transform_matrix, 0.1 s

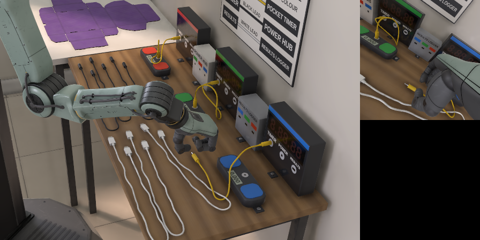R 590 131 827, -6 10 -99, 66 75 3, 9, tips 23 36 129, 23 77 130, 8 52 89, -14 48 80. Base. Camera 1005 -902 1702, -34 75 -57, 90 43 4
matrix: -0.753 0.656 -0.059 0.590 0.649 0.754 0.097 0.131 0.108 0.035 -0.994 0.827; gripper: 0.009; thumb: 0.023 0.036 0.129; index: 0.023 0.077 0.130; middle: 0.008 0.052 0.089; ring: -0.014 0.048 0.080
base: 0.000 0.000 0.000

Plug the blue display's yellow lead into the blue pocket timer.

matrix: -0.753 0.656 -0.058 0.590 0.649 0.754 0.097 0.131 0.108 0.035 -0.994 0.819; thumb: 0.022 0.036 0.129; index: 0.024 0.077 0.130
